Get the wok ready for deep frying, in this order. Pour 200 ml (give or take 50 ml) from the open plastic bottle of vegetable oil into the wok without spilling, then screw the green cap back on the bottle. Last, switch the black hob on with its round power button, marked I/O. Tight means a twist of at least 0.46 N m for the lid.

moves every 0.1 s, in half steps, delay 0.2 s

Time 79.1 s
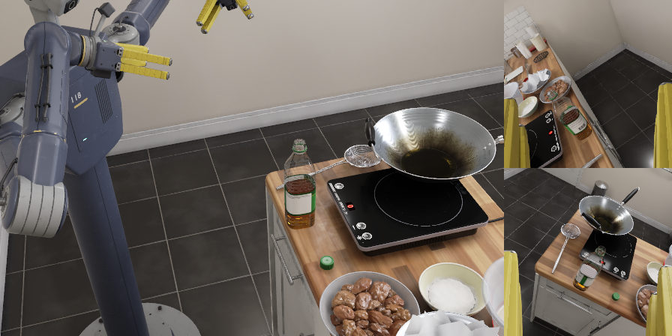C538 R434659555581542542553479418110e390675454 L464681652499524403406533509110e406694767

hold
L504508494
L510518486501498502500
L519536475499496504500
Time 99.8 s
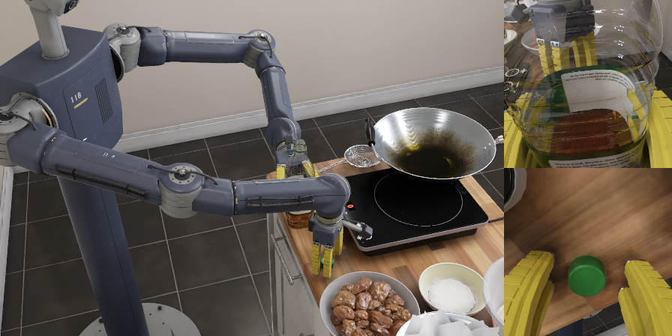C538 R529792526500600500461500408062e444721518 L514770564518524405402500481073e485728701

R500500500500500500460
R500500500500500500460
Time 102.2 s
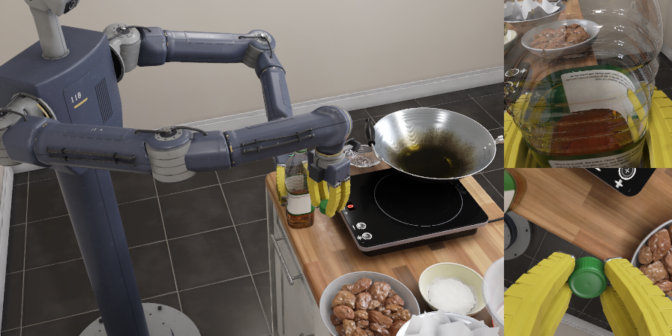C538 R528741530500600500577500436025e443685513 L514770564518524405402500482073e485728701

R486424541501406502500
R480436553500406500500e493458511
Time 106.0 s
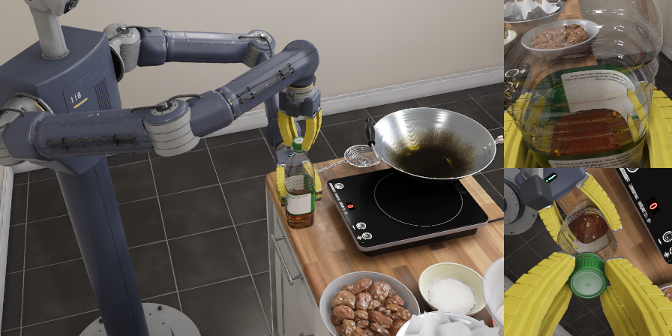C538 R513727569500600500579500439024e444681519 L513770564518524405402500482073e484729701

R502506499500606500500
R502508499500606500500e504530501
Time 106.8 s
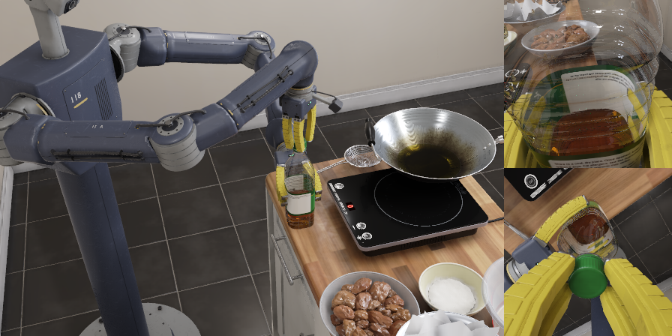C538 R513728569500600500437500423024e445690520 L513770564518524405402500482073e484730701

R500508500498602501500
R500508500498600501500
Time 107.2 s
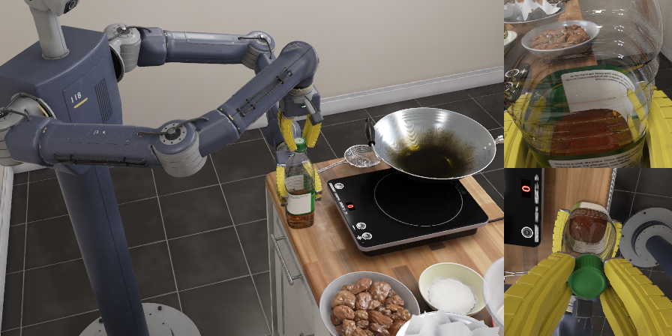C538 R513728569500600500401500490024e446694521 L513770564518524404402500482073e484730701

R502506499498568501500e501508504
R500506500498530501500
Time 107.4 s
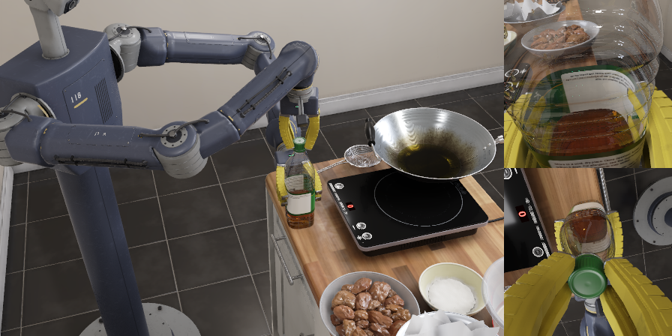C538 R513728569500600500404500526024e446694520 L513770564517524404402500483073e484731701

R500506500500512500500
R501506497
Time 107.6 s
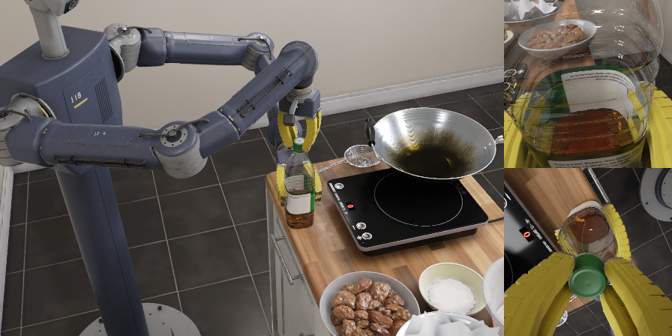C538 R513728569500600500410500543024e446694521 L513770564516524404401500484073e483731701

hold
hold
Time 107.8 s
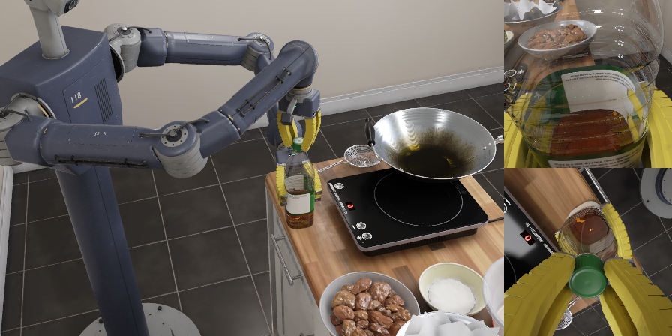C538 R513728569500600500410500544023e446695521 L513770564516524404401500484073e484731701

R502506499500506500540 L503502501500496500534
hold
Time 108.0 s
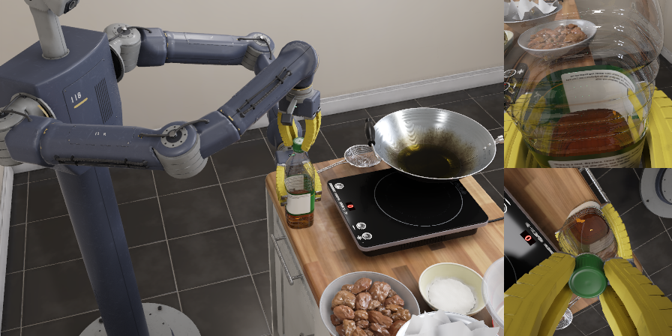C538 R513728569500600500410500545023e446695521 L513770564516525404401500484073e484731701

hold
hold
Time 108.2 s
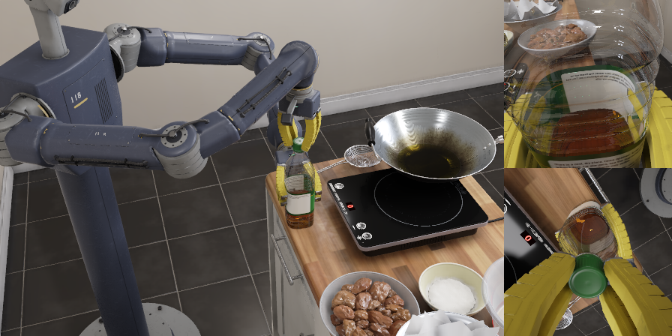C538 R513728569500600500411500545023e446695521 L513770564516524404401500484073e483731701

hold
hold
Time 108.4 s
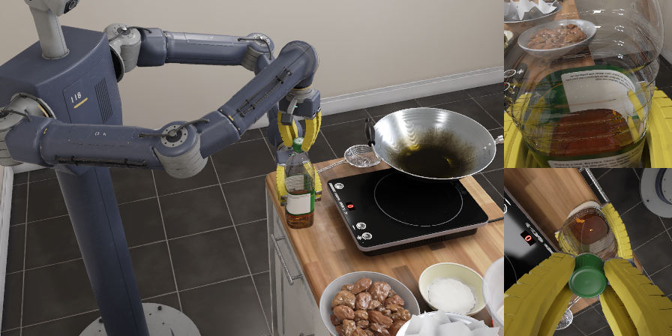C538 R513728569500600500411500545032e446695521 L513770564516524404401500483083e484730701

hold
L500500500
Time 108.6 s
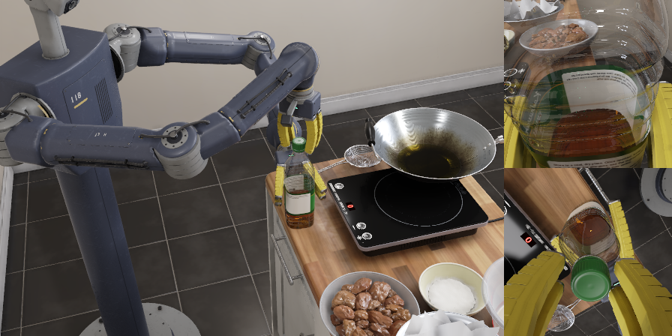C538 R513729569500600500411500546057e446695521 L513770564517524405402500482109e484729701

hold
hold
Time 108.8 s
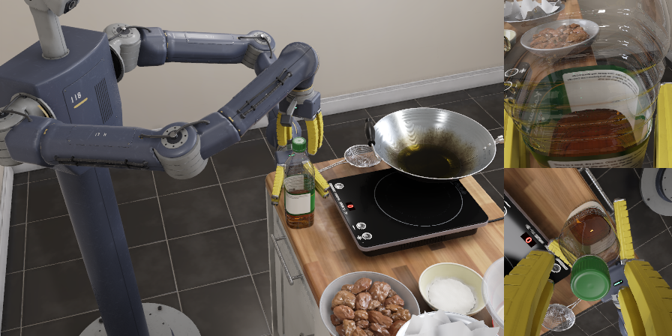C538 R513729569500600500412500547062e446695521 L514770564517524405402500482110e484729701

R500490500 L499498511
R498478501 L495494523
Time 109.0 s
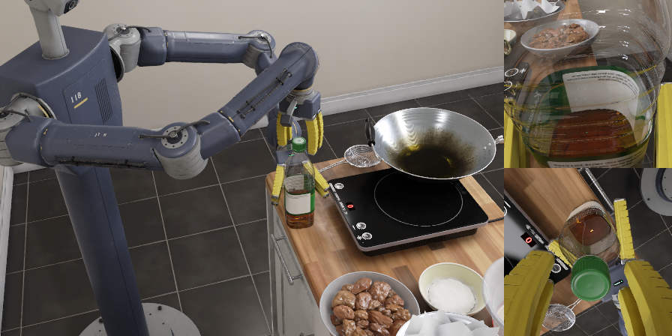C538 R513729569500600500412500547062e446695521 L513770564518525405402500482110e484729701

R490462501501500497500e494464487 L491490541
R480452498502500493540e487458468 L490486558
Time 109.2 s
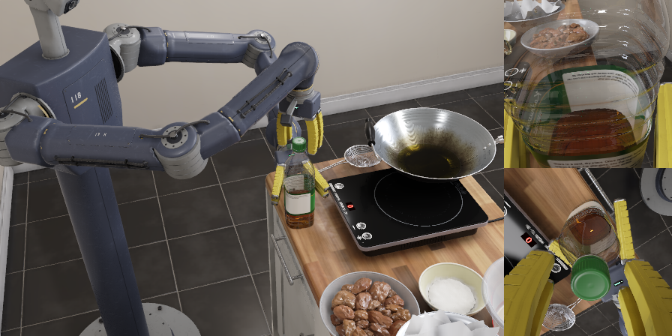C538 R513727569500600500412500547062e446693521 L513770566518525405402500482110e484728703

R458450493501500483540e476466436 L489480573
R438458491502500476540e465478410 L492472581502500499500
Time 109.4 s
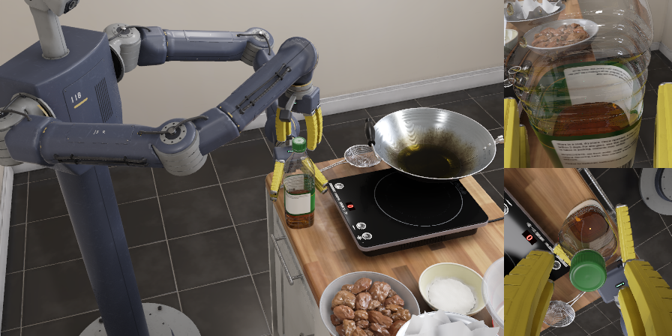C538 R511723569502600500412501547062e445689518 L512769571518525405402500482110e481728709

R422472488505500471540e461502403 L503468571505500503500
R416482488504500469540e458512407 L516466558508498506500
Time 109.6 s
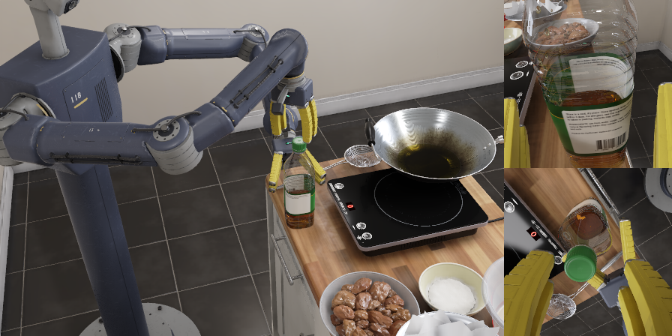C538 R506717568510600500412509547062e441686508 L511766580518525405402500481110e476727718

R414488489504500469540e459514417 L527458554511498507460e486446534
R412490490507500470530e461520429 L545444557518496509460e491436529
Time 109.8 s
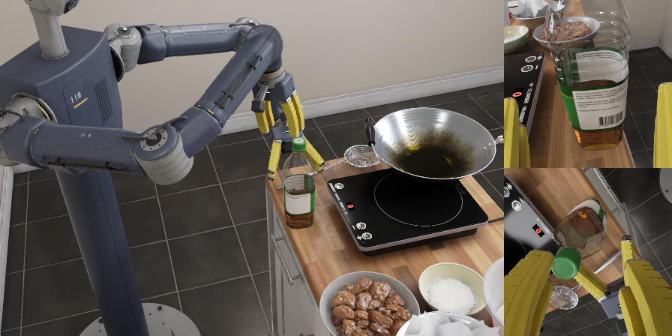C538 R497715567522598502414519547074e436687498 L512763587518528406402499481110e473722723

R422492493506500473500e468522443 L564438557523494511460e498426518
R444496491504500480500 L569440548528494514500
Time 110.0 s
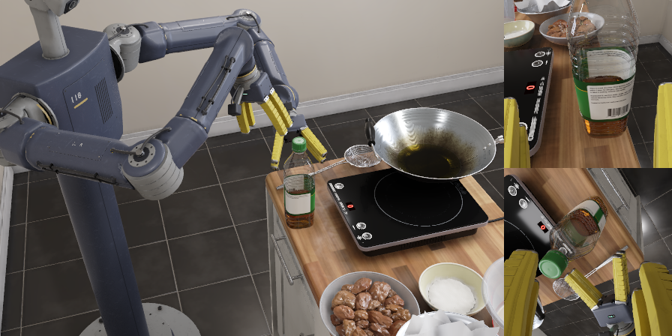C538 R487713566534594503417529547099e432689489 L516757594518532407402497480110e472715726

R467498496502500489500 L567456534528492514460
R487500498 L559482507528492514460
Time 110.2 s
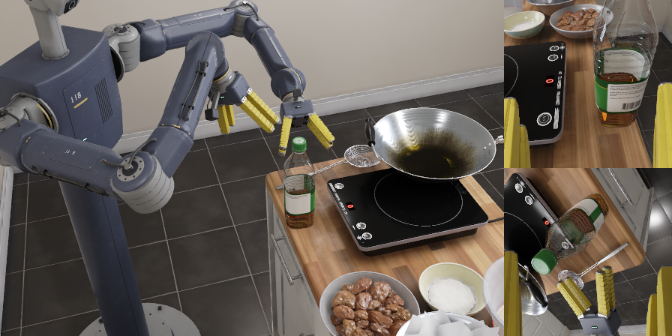C538 R479712565544590505420537548110e429691485 L523750600519542411403495477102e473707727

L548514479528492514460
L536542458527490512460
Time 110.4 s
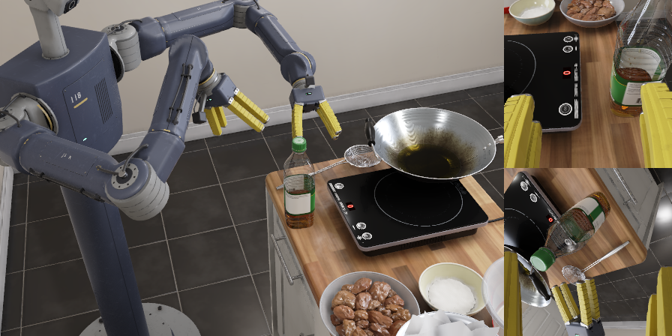C538 R477712565547588505422539548110e428692484 L530746603519551416404492473077e475702724

L526554447524492509460
L519554449519494506460
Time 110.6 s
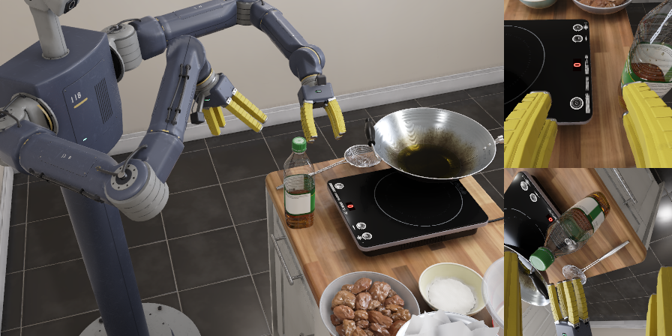C538 R477712565547588505422539548110e428692484 L535749600518561423405490470050e480698716

L512544460512494504471
R498500501 L507528472
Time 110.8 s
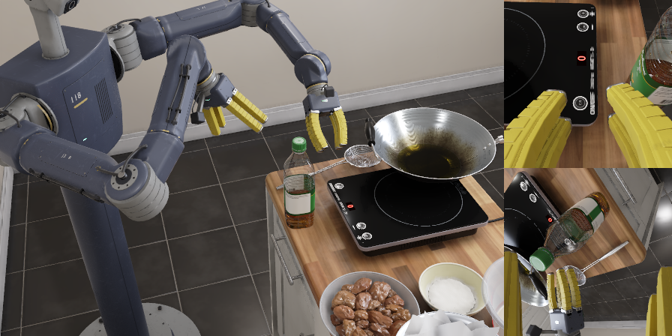C538 R477712565547588505421539548110e428692484 L537755594518567428406490467022e485697707

L504518482
L504516486502500499500
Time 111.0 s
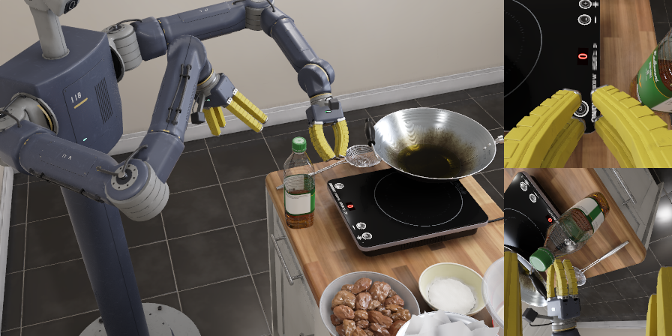C538 R477712565547588505421539548110e428692484 L538760590518570431407489465000e487698703

L504518486
L504526486
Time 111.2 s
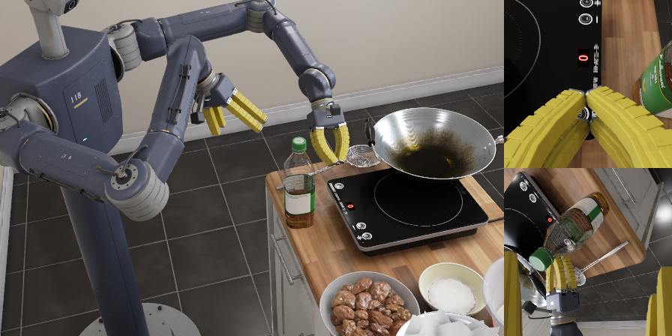C538 R477712565547588505421539548110e428692484 L539761588519570431407490464000e488698701

L504532486
L504538486
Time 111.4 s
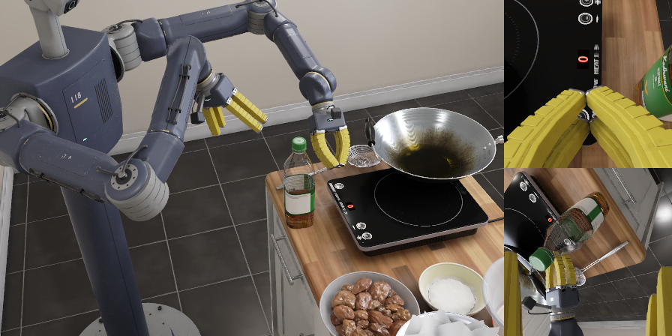C538 R476712565547588505421539548110e428692484 L539763586518571432407490464000e489700700

L502540489
L502536493
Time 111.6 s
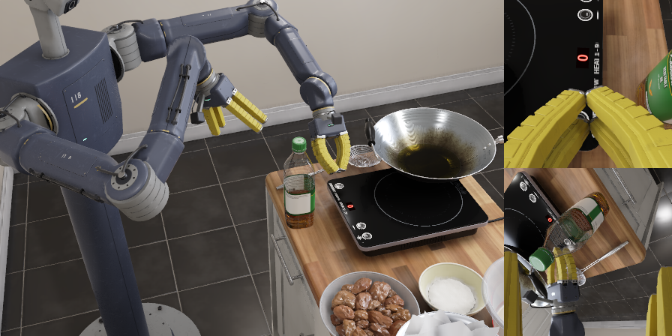C538 R476712565547588505421539548110e428692484 L540767585518571432407490465000e489702698

L501528497e503508490
L499520498
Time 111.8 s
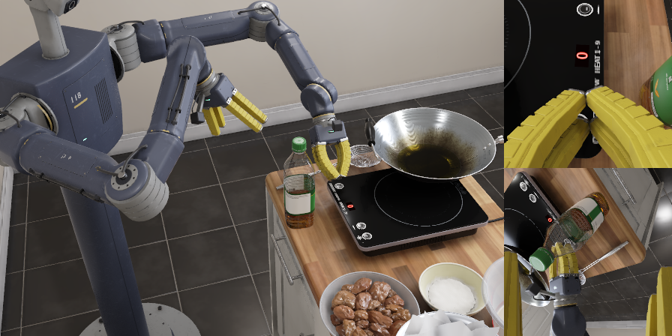C538 R477712565547588505421539548110e428692484 L540772584518571432407490465000e490704696

L500508500
L501500502
